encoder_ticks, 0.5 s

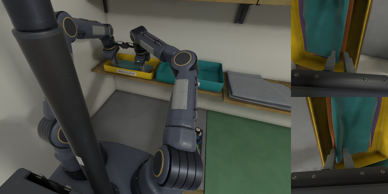R joints -18 66 50 48 -72 86 -37, 611 90 387, 30 0 -95, 95 -1 30, 18. L joints -13 33 -23 72 -7 57 -95, 613 279 388, 31 0 -95, -95 1 -31, 18. Torso joints 594. Base. Camera -167 -180 819, 74 24 -62, 32 -95 1
1844,2804,2619,2589,1231,3027,1632,18,1897,2427,1791,2871,1971,2691,967,18,594,0,0,2048

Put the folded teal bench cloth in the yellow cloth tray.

1819,2799,2618,2534,1245,3065,1599,18,1891,2416,1793,2839,1968,2740,969,18,594,0,0,2048
